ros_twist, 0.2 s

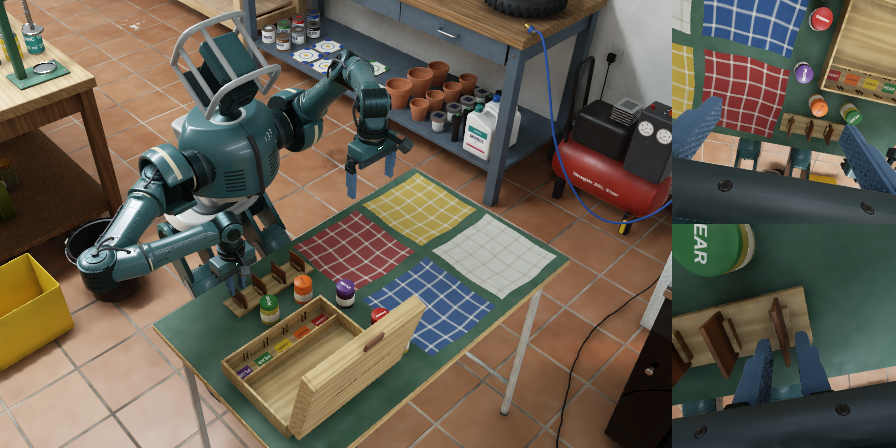R 295 -201 68, -1 1 -100, -1 -100 -1, 22. L 499 68 381, 0 0 -100, 0 -100 0, 110. Base. Camera 1367 -840 1333, -56 51 -65, 68 73 0

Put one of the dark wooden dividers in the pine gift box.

right_twist: {linear: {x: 0.007, y: 0.003, z: -0.047}, angular: {x: 0.00, y: 0.00, z: 0.00}}
right_gripper: {position: 0.022}
left_twist: {linear: {x: 0.000, y: 0.000, z: 0.000}, angular: {x: 0.00, y: 0.00, z: 0.00}}
left_gripper: {position: 0.110}
cmd_vel: {linear: {x: 0.000, y: 0.000}, angular: {z: 0.00}}
